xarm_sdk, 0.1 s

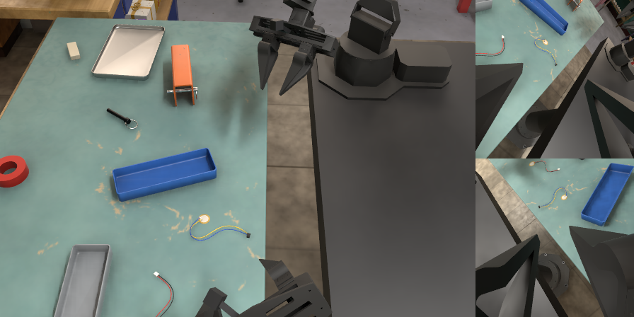R 275 -179 160, 32 70 -64, 89 -45 -5, 33. L 314 189 160, 19 -82 -54, -81 -44 38, 66. Camera 305 460 678, 3 -67 -74, -100 -5 0
right.set_servo_cartesian([275.4, -178.5, 160.2, -175.7, -50.3, 59.7])
right.set_gripper_position(419)
left.set_servo_cartesian([314.4, 189.0, 160.2, 144.7, -49.0, -33.6])
left.set_gripper_position(850)

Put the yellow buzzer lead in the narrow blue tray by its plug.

right.set_servo_cartesian([285.7, -135.2, 147.2, -176.4, -49.6, 64.5])
right.set_gripper_position(303)
left.set_servo_cartesian([314.4, 189.0, 160.2, 144.5, -49.0, -33.4])
